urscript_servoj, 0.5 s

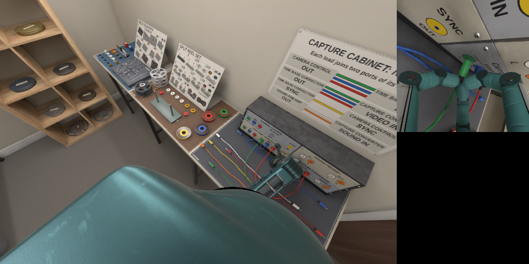R joints 12 12 101 15 -86 62, 568 -130 918, 57 -49 -66, -7 -83 55, 2, tips 0 -15 137, 8 5 135, -3 2 137. Torso joints 732. Base. Camera 80 48 1614, 40 37 -84, 68 -73 0
servoj([0.2126, 0.2111, 1.7562, 0.2613, -1.5011, 1.0879])
rq_move(251)
set_thumb([0.000, -0.015, 0.137])
set_index([0.008, 0.005, 0.135])
set_middle([-0.003, 0.002, 0.137])
set_torso([0.732])
set_base([0.000, 0.000, 0.0000])

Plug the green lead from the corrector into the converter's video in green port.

servoj([0.3055, 0.1270, 1.7769, 0.4467, -1.3691, 0.8232])
rq_move(224)
set_thumb([0.000, -0.018, 0.136])
set_index([0.016, 0.009, 0.136])
set_middle([-0.016, 0.009, 0.136])
set_base([0.000, 0.000, -0.0002])
